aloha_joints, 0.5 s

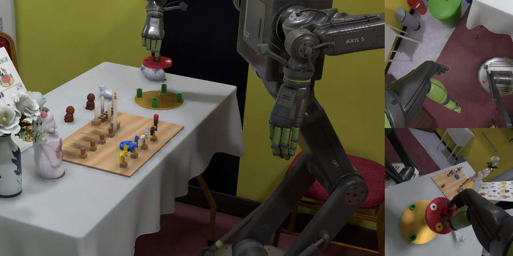R joints -6 112 -43 89 -14 59 56, 272 -512 916, 0 -1 -100, 26 96 -1, 9, tips 17 30 124, 17 63 125, 7 45 62, -10 43 56, -22 42 51. L joints 65 132 -69 136 101 -78 41, 140 429 1030, -47 -32 -83, -68 -47 56, 96, tips 15 12 123, 21 -106 124, 4 -106 125, -13 -107 122, -28 -104 102. Torso joints 450. Base. Camera 721 1685 1635, -24 -88 -41, -97 24 6
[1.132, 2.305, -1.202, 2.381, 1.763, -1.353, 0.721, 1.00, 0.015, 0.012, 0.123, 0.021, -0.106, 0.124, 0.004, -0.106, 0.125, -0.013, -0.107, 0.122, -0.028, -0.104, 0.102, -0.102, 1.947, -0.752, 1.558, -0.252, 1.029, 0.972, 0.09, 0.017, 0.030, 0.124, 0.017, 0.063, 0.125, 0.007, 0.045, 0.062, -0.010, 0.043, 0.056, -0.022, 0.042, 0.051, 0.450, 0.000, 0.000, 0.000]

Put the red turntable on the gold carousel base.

[1.132, 2.306, -1.202, 2.382, 1.763, -1.353, 0.721, 1.00, 0.015, 0.012, 0.123, 0.021, -0.106, 0.124, 0.004, -0.106, 0.125, -0.013, -0.107, 0.122, -0.028, -0.104, 0.102, -0.330, 1.728, -0.382, 1.437, -0.639, 1.238, 0.888, 0.00, 0.019, 0.051, 0.117, 0.019, 0.043, 0.117, 0.007, 0.045, 0.062, -0.010, 0.043, 0.056, -0.021, 0.041, 0.052, 0.450, 0.000, 0.000, 0.000]
